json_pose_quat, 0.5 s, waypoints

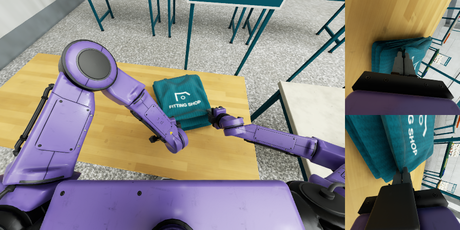R 481 -201 891, 74 18 -65, 64 15 76, 7. L 427 24 892, 73 17 -66, 64 16 76, 6. Base. Head 0 60. Camera 117 0 1488, 50 0 -87, 0 -100 0
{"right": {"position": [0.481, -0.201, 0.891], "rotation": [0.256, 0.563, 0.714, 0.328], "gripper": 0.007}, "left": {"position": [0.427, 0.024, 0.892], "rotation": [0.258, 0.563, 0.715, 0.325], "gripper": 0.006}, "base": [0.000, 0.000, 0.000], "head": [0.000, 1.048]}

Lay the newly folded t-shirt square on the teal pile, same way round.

{"right": {"position": [0.465, -0.201, 0.881], "rotation": [0.262, 0.561, 0.714, 0.327], "gripper": 0.006}, "left": {"position": [0.412, 0.024, 0.882], "rotation": [0.260, 0.565, 0.711, 0.328], "gripper": 0.005}, "base": [0.000, 0.000, 0.001]}
